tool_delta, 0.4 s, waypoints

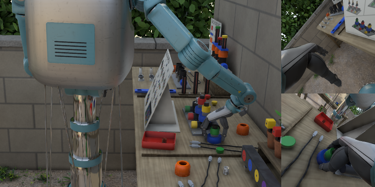R 319 650 1459, 0 100 0, -95 0 31, 50, tips 15 14 124, 22 79 125, 4 79 125. L -152 576 1810, 0 100 0, -13 0 -99, 96, tips 15 12 123, 21 -106 124, 4 -106 125. Base. Camera 670, 1 31 95, 100 -2 0

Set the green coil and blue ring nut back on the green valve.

R500500484500500500487t501509499i498493499m501495499 L500500500
